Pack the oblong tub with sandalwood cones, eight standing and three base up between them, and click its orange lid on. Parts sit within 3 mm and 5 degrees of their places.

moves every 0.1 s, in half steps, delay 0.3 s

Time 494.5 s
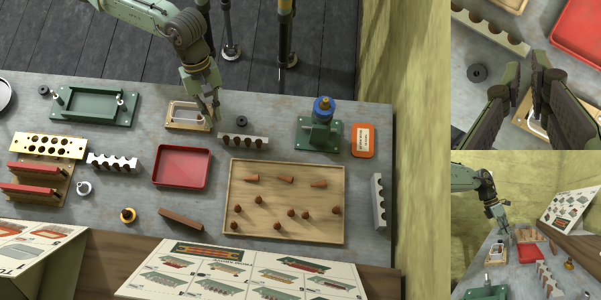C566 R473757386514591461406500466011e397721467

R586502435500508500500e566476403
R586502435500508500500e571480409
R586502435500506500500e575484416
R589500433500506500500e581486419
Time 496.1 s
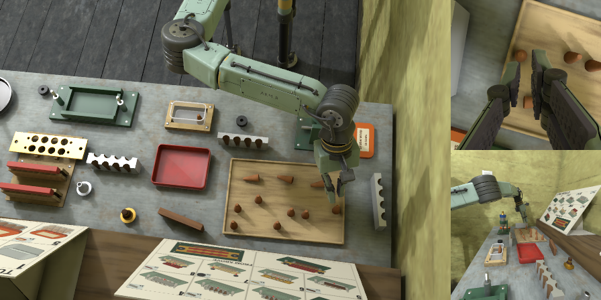C566 R542758336507592463401500483011e461710406

hold
R500522491500500500506
R502542483
R503548480
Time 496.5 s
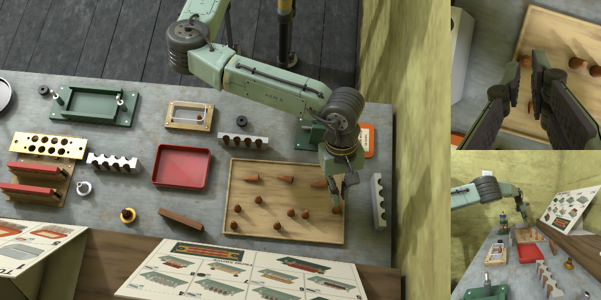C566 R543758335507592462401500483011e463710405

R503536485
R501520493
R501508497
hold
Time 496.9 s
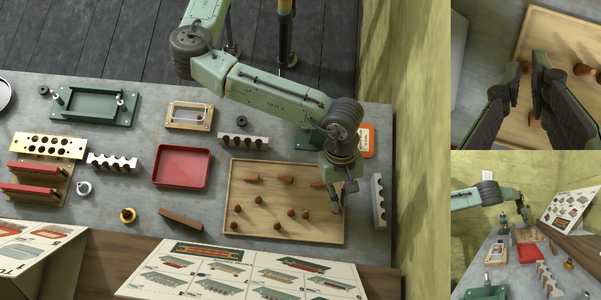C566 R544765332506593463401500483011e464714404

R500500500
hold
hold
R500500500500500500490
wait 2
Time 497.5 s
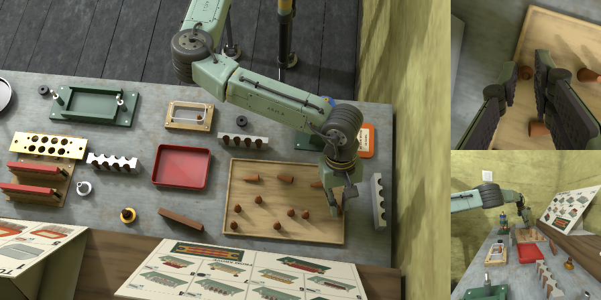C566 R544767331507592462401500483017e464716403

hold
hold
hold
R498480501
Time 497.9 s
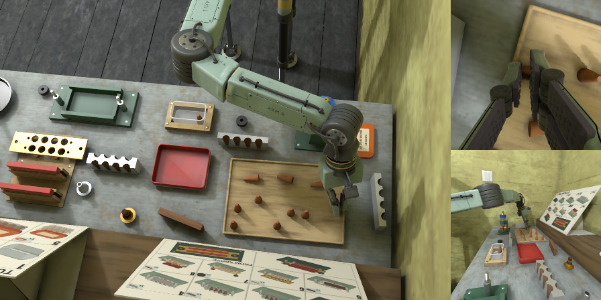C566 R544767331507592462401500483007e464716403

R496448505e500470509
R479426516e484460516
R456432536500504500500
R430456552e422490529
R417482561500506500500e406508533
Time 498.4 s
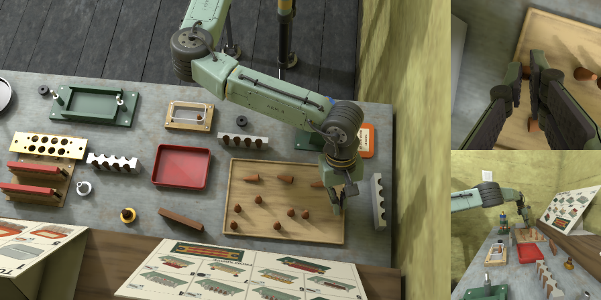C566 R543763331507592462401500483007e464713404

R410498565e404506541
R409504568503506501500e406502549
R409504568503506501500e410500556
R410506569502506499500e413502561
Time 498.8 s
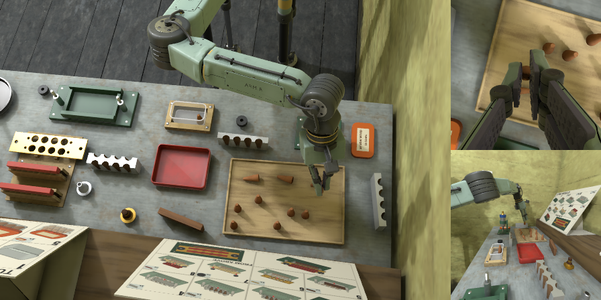C566 R531753341506592461401500486007e450710410

R408504570502506499500e415502569
R408504570503508501500e419504573
R411504567503508501500e426510574
R409504568503506501500e429514579
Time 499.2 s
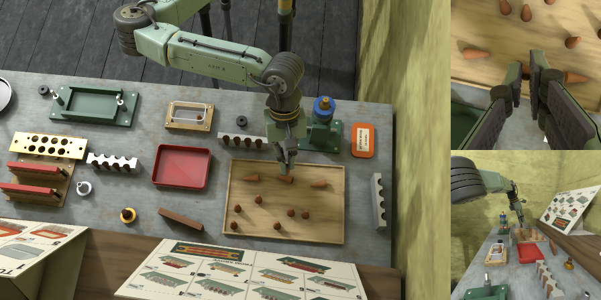C566 R512753354504592461401500490007e431710421

R409504568503506501500e431516587
R408506570503506501500e435518594
R408506570502506499500e441524600
R407504571502506499500e446528607
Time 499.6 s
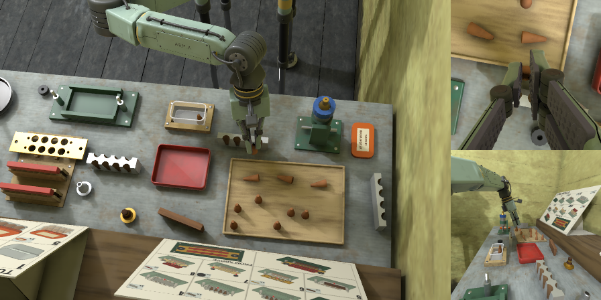C566 R493754368503592461400501495007e414712437

R411504567501506502500e456530604
R411504567501506502500e463528611
R421504559e474516607
R435502549502502499500e484510593
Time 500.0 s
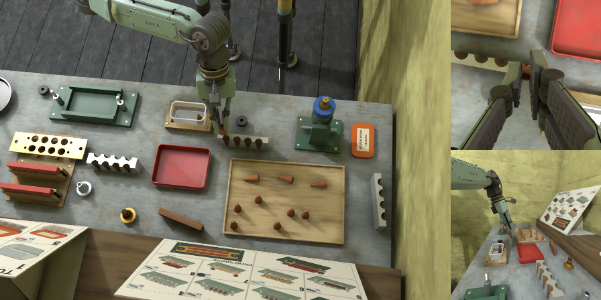C566 R474754382501592461400501499007e401717457

R456502533503502501500e492510557
R479502516
hold
hold
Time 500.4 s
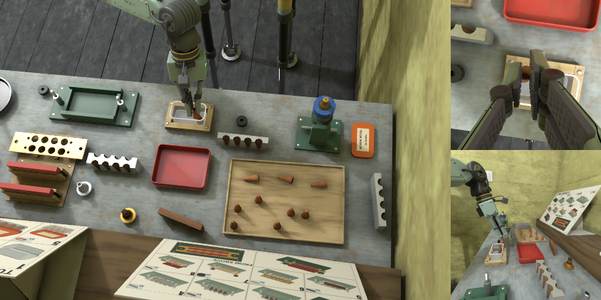C566 R458755394500592461400501502007e395721479

hold
R499518498
R500538500
R500548500
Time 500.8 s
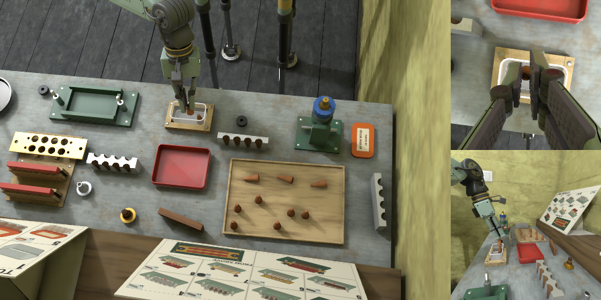C566 R455755396499592462400500502007e395722482

R500544500e497518506
R500536500
R498526501
R498514501
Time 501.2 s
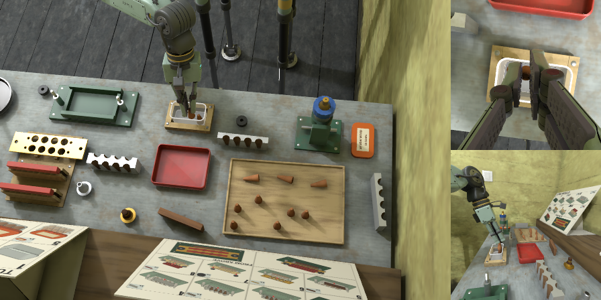C566 R455761396499592462400500502007e394726482

hold
hold
R503500501500500500504
hold
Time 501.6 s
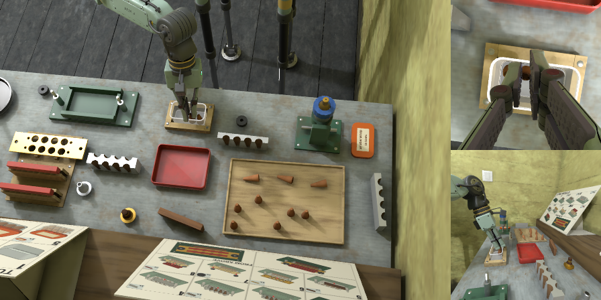C566 R455767396499592462400500502007e394728483

R500498500
R500486500
R503472496
R514460479
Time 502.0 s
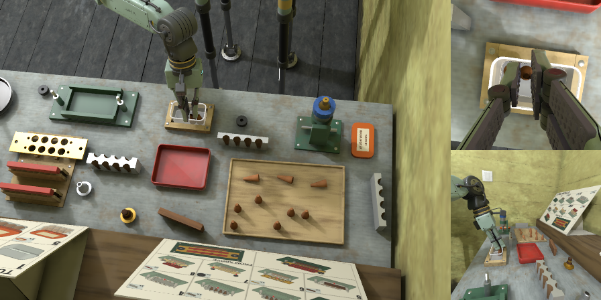C566 R455767396499592462400500502011e394728483

R528456460
R545472437500498500500e519460417
R556490424e526466402
R562498416500496500500e532474396
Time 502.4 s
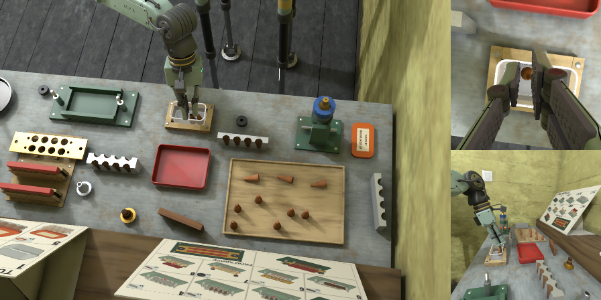C566 R456762395499592462400500502011e394725480

R564500413e538480398
R562500416497496499500e542484406
R562500416497496499500e547488411
R561500415e551492413
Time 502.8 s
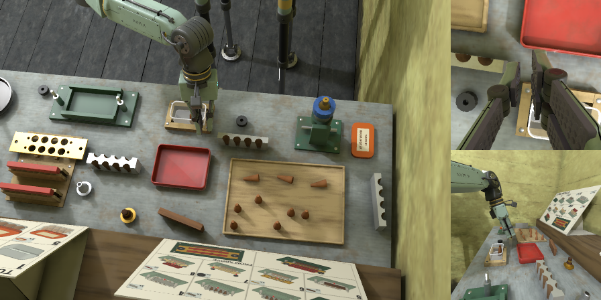C566 R467758380500593463400500501011e400718461

R562500414498496501500e556494415
R562500414e561494419
R562500416497496499500e562500425
R562500416e565502431
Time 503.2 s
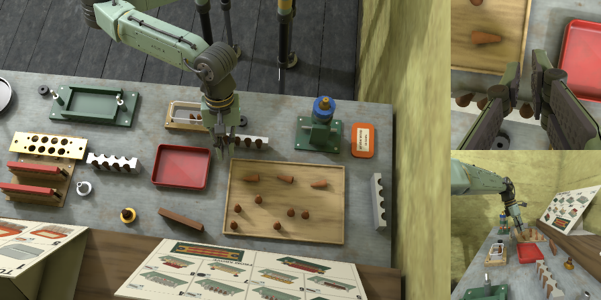C566 R480758363501593462400500498011e410715442

R559500416e568504433
R559500416498498501500e573502438
R557502421498496501500e572504445
R547502436
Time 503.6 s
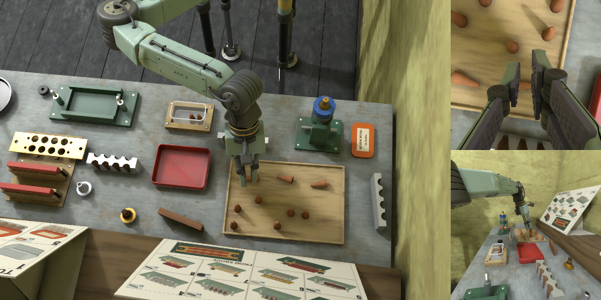C566 R494758346502593462400500496011e423715426

R536500449
R519500472
hold
hold
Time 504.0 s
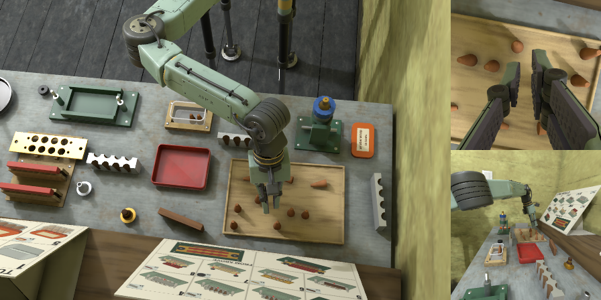C566 R506758330502593463400500494011e439715414

hold
hold
hold
R500522491500500500506
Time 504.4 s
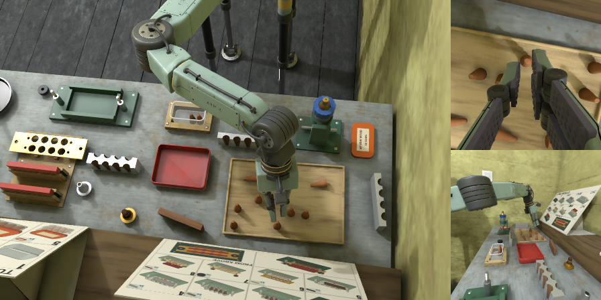C566 R508758326502592462400500494011e442716412

R499542482
R500550479
R500536484
R501520493e503506496
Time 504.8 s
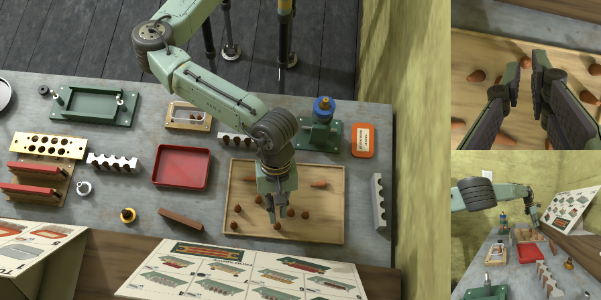C566 R508761325502592462400500494013e442717411

Re500498500
R500500500
hold
R500500500500500500490
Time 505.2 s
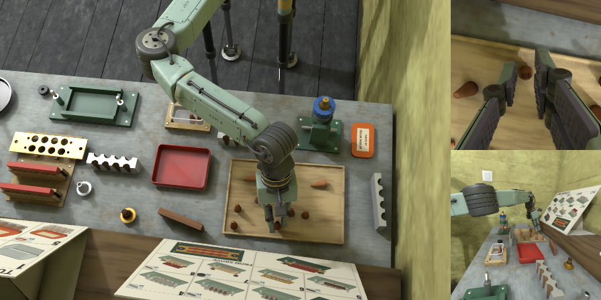C566 R508768322502592462400500494017e443721410

hold
hold
hold
hold
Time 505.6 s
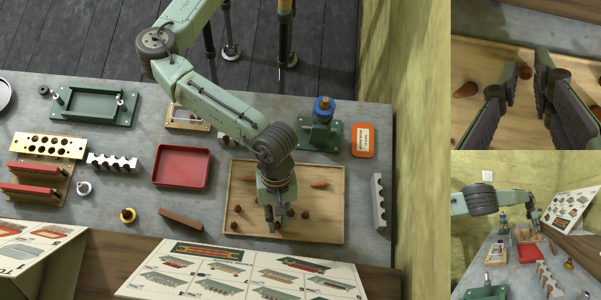C566 R508767322502592462400500494014e443721410

hold
R500494500500500500497
R498466501
R495436507
R478428530e477462524
R459440554500502500500e449462541
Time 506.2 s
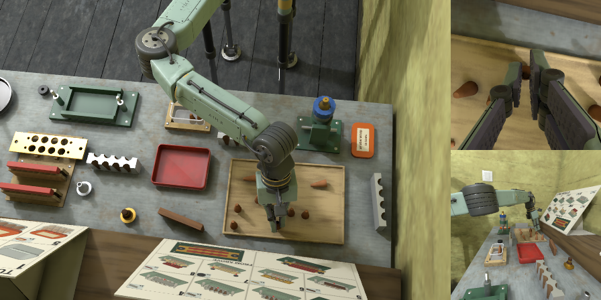C566 R508767322502592462400500494007e443721410

R442466573e430478552
R437488584502502499500e418490563
R433504586502504499500e420498566
R432506589e421502572
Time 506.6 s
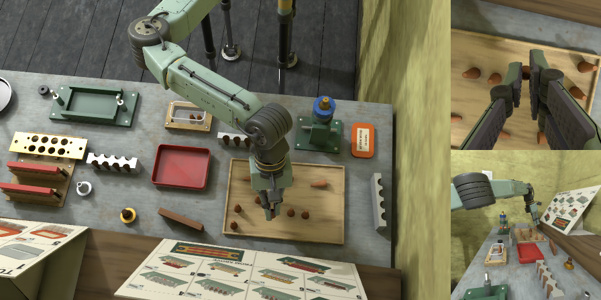C566 R504754328502592461400500494007e439714414

R434506588503504501500e427504576
R432506589e432504580
R432504589503504501500e435506585
R431504590e440510590
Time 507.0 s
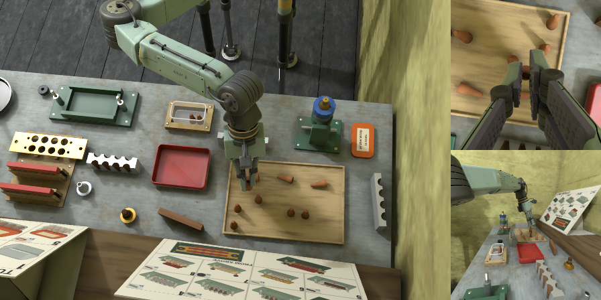C566 R490753345501592461400500497007e422713428

R432506589502504499500e445516591
R432506589e451518595
R432504589502504499500e455520602
R432504589e463522604
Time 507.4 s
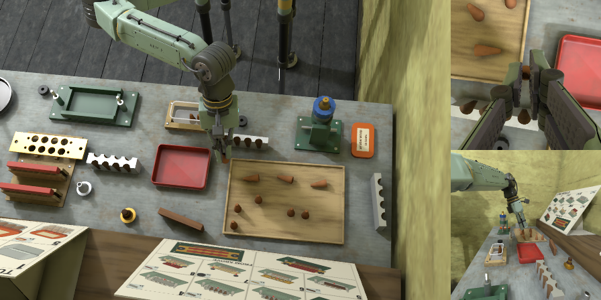C566 R476754364500592461400500499007e408714445

R435506585503502501500e469526603
R439506581503502501500e477528599
R449504569e484526588
R459502554
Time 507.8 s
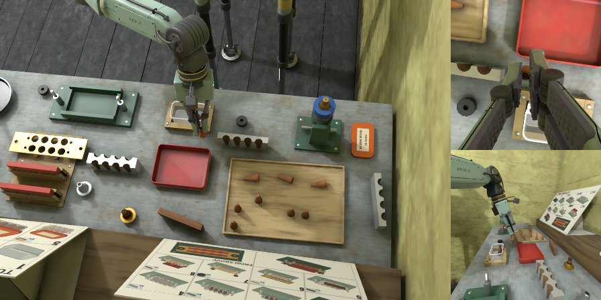C566 R462754382500592461400500501007e398718466

R477502529
R493502508
hold
hold
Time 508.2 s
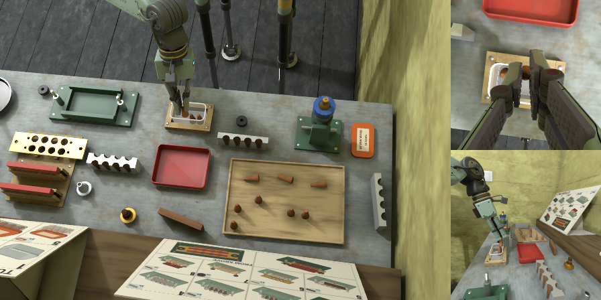C566 R451755396499592461400500502007e394724485

R500518500
R498538501
R498548501500502500500
R500544500e498516505
